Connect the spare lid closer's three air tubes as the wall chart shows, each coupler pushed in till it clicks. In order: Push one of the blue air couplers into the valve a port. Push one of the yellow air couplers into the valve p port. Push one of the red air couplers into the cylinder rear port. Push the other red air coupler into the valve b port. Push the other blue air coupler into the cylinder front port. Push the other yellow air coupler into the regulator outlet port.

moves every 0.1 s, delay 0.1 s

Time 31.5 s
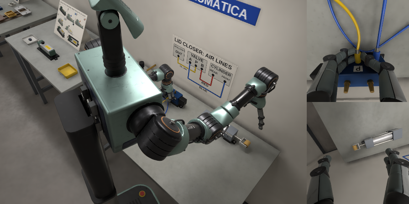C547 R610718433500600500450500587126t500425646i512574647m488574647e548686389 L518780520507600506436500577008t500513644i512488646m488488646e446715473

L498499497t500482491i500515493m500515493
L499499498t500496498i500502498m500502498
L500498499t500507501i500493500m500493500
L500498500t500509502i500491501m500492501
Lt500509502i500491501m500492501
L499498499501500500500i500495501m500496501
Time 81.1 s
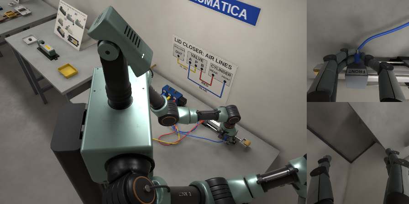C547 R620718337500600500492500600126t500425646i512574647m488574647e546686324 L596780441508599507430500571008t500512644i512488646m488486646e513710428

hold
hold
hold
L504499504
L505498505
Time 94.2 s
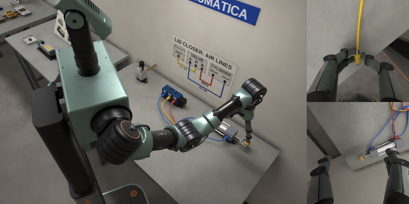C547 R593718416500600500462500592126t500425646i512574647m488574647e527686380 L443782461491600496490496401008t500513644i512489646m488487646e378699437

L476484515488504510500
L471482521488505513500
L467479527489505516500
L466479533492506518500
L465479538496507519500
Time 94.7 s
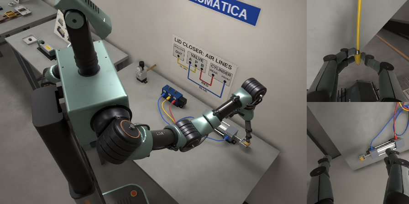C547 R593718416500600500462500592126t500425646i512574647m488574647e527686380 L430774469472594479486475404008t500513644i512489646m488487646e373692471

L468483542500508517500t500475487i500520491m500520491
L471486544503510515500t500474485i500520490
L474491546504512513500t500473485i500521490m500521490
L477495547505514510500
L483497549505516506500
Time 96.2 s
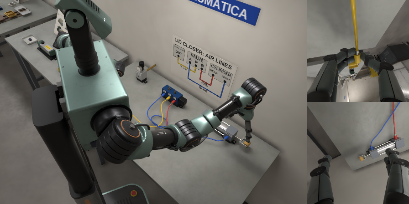C547 R593718416500600500462500592126t500425646i512574647m488574647e527686380 L412764530442579520437472427008t500512644i512488646m488487646e383670509

hold
R499499499
hold
hold
L499499500500501499500
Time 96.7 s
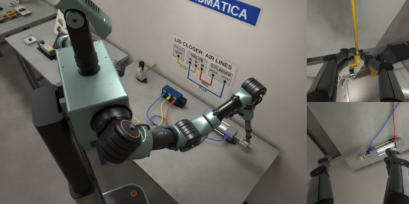C547 R593718416500600500462500592126t500425646i512574647m488574647e527686380 L412764530442579520437472427008t500513644i512488646m488486646e383670509

L505500504498510498500
L512501509497520496500t500480490i500517493
L520502513498530493500i500516493
L526504517499537492500i500517493
L530504518501541493500t500477488i500519491m500519491
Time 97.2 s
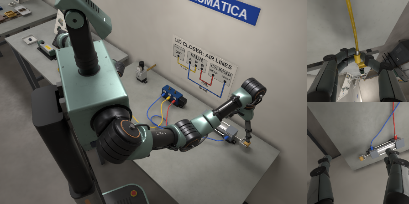C547 R593718416500600500462500592126t500425646i512574647m488574647e527686380 L418766535456583534416476452008t500512644i512488646m488486646e383665512

L531504520503542494500t500475486i500521490m500521490
L533503523504543497500t500473485i500523489m500522489
L534503527503543500500
L534504530501540505500
L533505532498535508500
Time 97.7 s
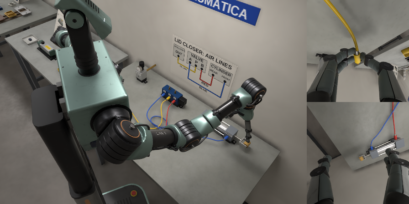C547 R593718416500600500462500592126t500425646i512574647m488574647e527686380 L436768548495583555404480522007t500512644i512488646m488486646e383664512

L531507529493528509500
L528507525488522508500
L524508520484516506500
L521508518481512503500
L518510516480510501500
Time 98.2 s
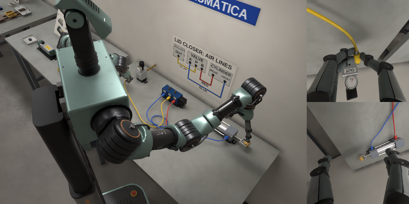C547 R593718416500600500462500592126t500425646i512574647m488574647e527686380 L451773561505592538424478561007t500511644i512487646m488486646e390675511

L516511515481509499500
L513511512485507498500
L509509509489506498500
L504506504494504499500
hold
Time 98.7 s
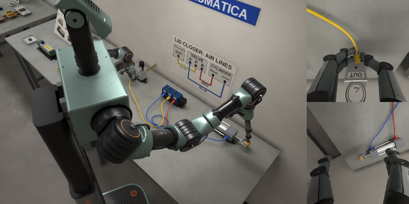C547 R593718416500600500462500592126t500425646i512574647m488574647e527686380 L458779567510599512432498573007t500511644i512487647m488486646e401685510

hold
hold
L499498499
hold
hold
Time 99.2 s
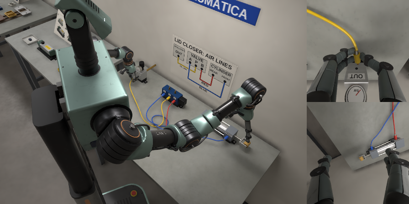C547 R593718416500600500462500592126t500425646i512574647m488574647e527686380 L458779568510599510433500574007t500511644i512487647m488486646e402686510

L502499501502503499500
L504499502503505497500
L505499503503505497500
L504498503503505497500
L504498503
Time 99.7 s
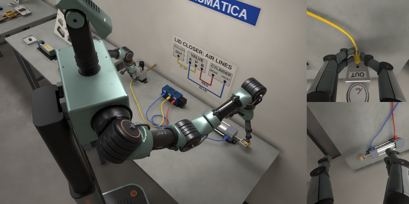C547 R593718416500600500462500592126t500425646i512574647m488574647e527686380 L460780569513598512436499577007t500511644i512487647m488486646e402687510

L503499502
L504499502
L503499502
L503498502
L503498502
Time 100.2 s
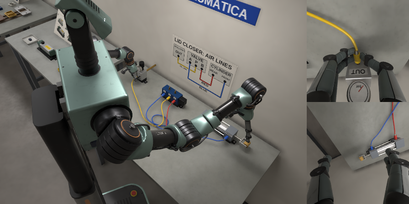C547 R593718416500600500462500592126t500425646i512574647m488574647e527686380 L462780571515598513438499579007t500511644i512487647m488486646e404688510

L502498502501501499500
hold
hold
L503498502
L504498503
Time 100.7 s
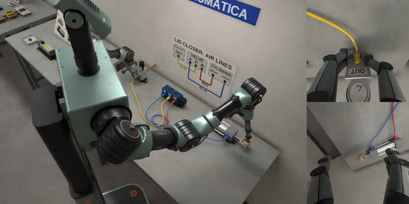C547 R593718416500600500462500592126t500425646i512574647m488574647e527686380 L462780571515598513439499579007t500511644i512487647m488486646e405688510

L506498505
L507498506
L508497507
L509497507
L509498508
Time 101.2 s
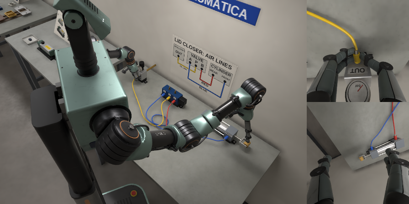C547 R592718416500600500462500592126t500425646i512574647m488574647e527686380 L463780573515598513439499579007t500511644i512487647m488486646e409690510

hold
L504498503501500499500
L501498500
L499498497
L497498495
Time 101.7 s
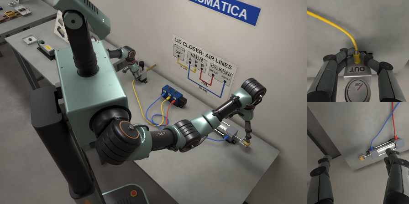C547 R593718416500600500462500592126t500425646i512574647m488574647e527686380 L464780573515598513439499579007t500511644i512487647m488486646e409690510

L497498495
hold
hold
L499498497t500478487i500521489m500521490
L500498498t500490495i500510495m500510496
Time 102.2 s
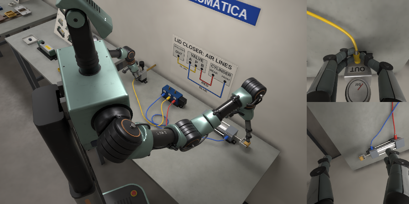C547 R593718416500600500462500592126t500425646i512574647m488574647e527686380 L464780573516598514438499579007t500511644i512487647m488486646e406689510

L501498499t500505500i500497499m500498499
L501498500t500510502i500493500m500494500
Lt500511502i500492500m500493500
L499497500t500509502i500493500m500494501
L495491495503500501500t500503500i500497500m500497500
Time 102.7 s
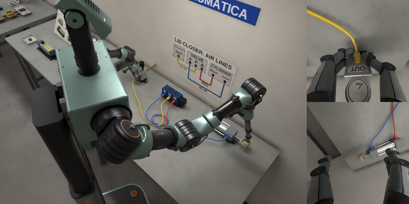C547 R593718416500600500462500592126t500425646i512574647m488574647e527686380 L464780573515598514438499579020t500519645i512482646m488482646e407689510

L492484490507501501500m500499500
L493478485512504502500t500499500i500501500m500501500
L497473482516508502500
L503469479521515504500
L507466476524521506500
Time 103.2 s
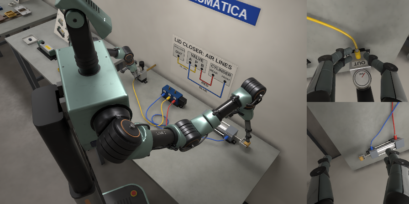C547 R593718416500600500462500592126t500425646i512574647m488574647e527686380 L462770568514594531445481582025t500522646i512479646m488479647e393676513

L513464468525526508500
L517462461523529509500
L521464454516530509500
L523468451510530510500
L526472448506531511500
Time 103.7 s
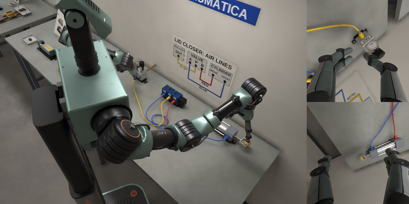C547 R593718416500600500462500592126t500425646i512574647m488574647e527686380 L471753550523581554492446584025t500522646i512479646m488480647e390662517

L526475450505531511500
L522481457505528510500
L515489468505522507500
L507495482503512504500
hold
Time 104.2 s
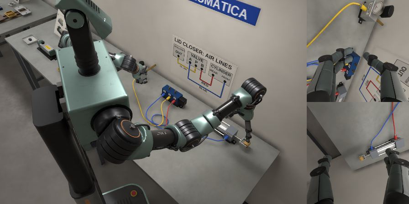C547 R593718416500600500462500592126t500425646i512574647m488574647e527686380 L482744529533581548538442571025t500522646i512479646m488480647e387673511

hold
hold
hold
hold
hold
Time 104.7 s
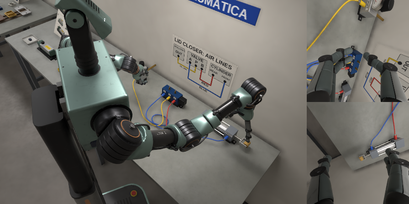C547 R593718416500600500462500592126t500425646i512574647m488574647e527686380 L483744529533581548540442571025t500522646i512479646m488480647e387674510

hold
hold
hold
hold
hold
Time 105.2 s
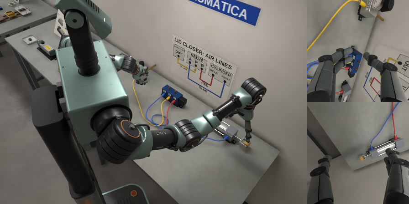C547 R593718416500600500462500592126t500425646i512574647m488574647e527686380 L482744529533581548540442571025t500522646i512479646m488480647e387673510

hold
hold
hold
hold
hold
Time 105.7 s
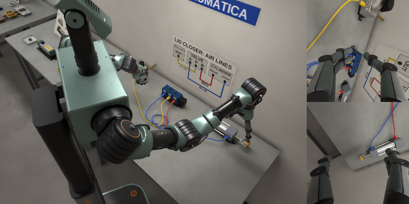C547 R593718416500600500462500592126t500425646i512574647m488574647e527686380 L482744529533581548540442571025t500522646i512479646m488480647e387673510

done
